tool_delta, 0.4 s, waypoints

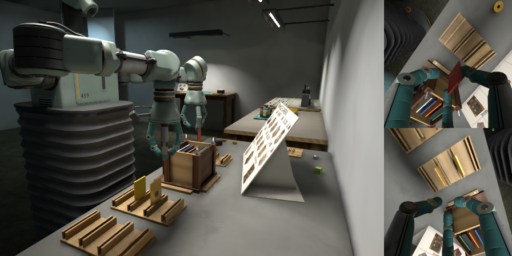R -77 223 675, -1 100 1, -9 -1 100, 26, tips 0 -21 146, 18 11 147, -18 11 146. L 14 215 1011, 0 100 0, 71 0 71, 47, tips 0 34 146, 21 -12 144, -30 -19 147. Base. Camera 387, 0 22 98, 100 -1 0

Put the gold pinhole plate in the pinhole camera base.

R523459546501499502501t500501500i500500500m500500500 L500499500500500500485t500493498i499501500m507510497 B500500500
